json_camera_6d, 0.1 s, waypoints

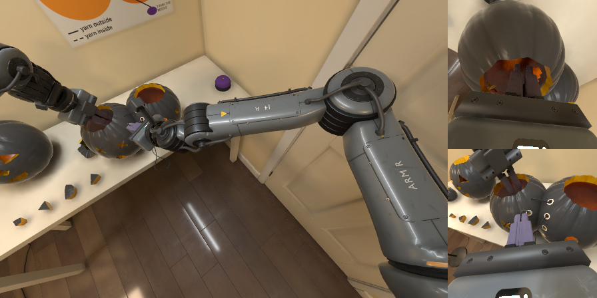R -280 -63 537, -79 -17 59, 47 -78 41, 1. L -399 -95 592, 23 26 94, 20 -95 22, 10. Base. Camera 630, 0 -46 -89
{"right": {"position": [-0.280, -0.063, 0.537], "rotation": [-0.390, -0.598, -0.700, 0.469, -0.783, 0.408], "gripper": 0.001}, "left": {"position": [-0.399, -0.095, 0.592], "rotation": [-0.951, -0.141, 0.276, 0.204, -0.955, 0.216], "gripper": 0.010}, "base": [0.000, 0.000, 0.000]}

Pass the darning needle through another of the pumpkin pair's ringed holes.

{"right": {"position": [-0.279, -0.068, 0.526], "rotation": [-0.401, -0.604, -0.689, 0.475, -0.780, 0.407], "gripper": 0.000}, "left": {"position": [-0.398, -0.095, 0.593], "rotation": [-0.951, -0.142, 0.276, 0.206, -0.953, 0.220], "gripper": 0.010}, "base": [0.000, 0.000, -0.001]}
